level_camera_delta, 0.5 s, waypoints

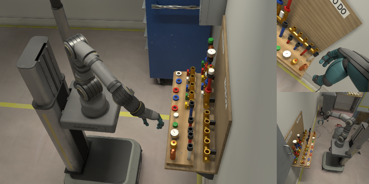R -17 1072 735, 0 100 0, 98 0 -20, 34, tips 13 18 104, 20 64 105, 5 65 105. Base. Camera 1348, -5 76 65, 100 7 0

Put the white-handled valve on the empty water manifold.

R626539655499519497507t500494501i500502500m500501500 B500500500
